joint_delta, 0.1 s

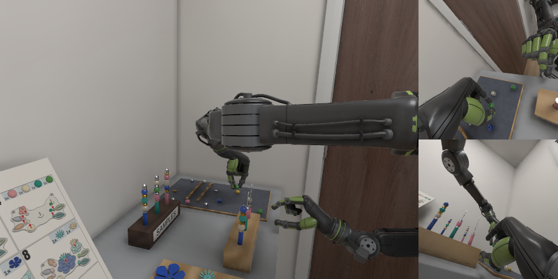R joints 4 3 -53 85 32 30 -18, 415 157 58, 69 68 -26, 31 5 95, 15, tips 15 26 125, 15 68 125, 7 43 74, -10 40 66, -22 39 60. L joints 83 33 -94 56 125 -68 -75, 578 173 90, 0 1 -100, -2 100 1, 2, tips 15 -34 124, 16 -60 125, 7 -44 67, -10 -41 60, -21 -41 54. Torso joints 473. Base. Camera -19 677 404, 82 -54 -21, -54 -84 3

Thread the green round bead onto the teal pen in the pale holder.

R500500500500500500500499t500500500i500501501r500500500l500500500 L538554502573515434473498t500494499i501506498m500500500r500500500l501500500 B500500500
